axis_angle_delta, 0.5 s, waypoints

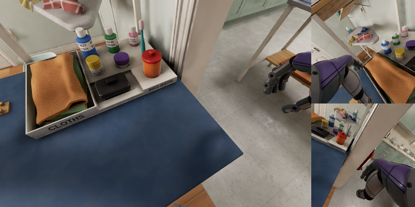R 405 -228 122, 0 0 -100, 94 35 0, 34, tips 15 22 124, 21 71 126, 4 71 125, -12 72 122. L 360 395 173, 0 0 -100, -90 -44 0, 96, tips 15 13 123, 24 -104 125, 6 -106 125, -10 -40 66. Base. Head 8 56. Camera 197 10 356, 55 8 -83, 14 -99 0

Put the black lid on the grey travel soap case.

right rotation: -0.98 -0.07 -0.17 0.1; thumb: 0.0 -0.1 0.0; index: 0.0 0.0 0.0; middle: 0.0 0.0 0.0; ring: 0.0 0.0 0.0
left position: -7.9 6.4 0.9; rotation: 0.04 0.13 -0.99 3.1; thumb: 0.0 0.0 0.0; index: 0.0 -0.2 -0.1; middle: 0.0 0.0 -0.1; ring: 0.0 0.0 0.0
base: 0.0 0.0 0.0
head: 0.0 -0.1
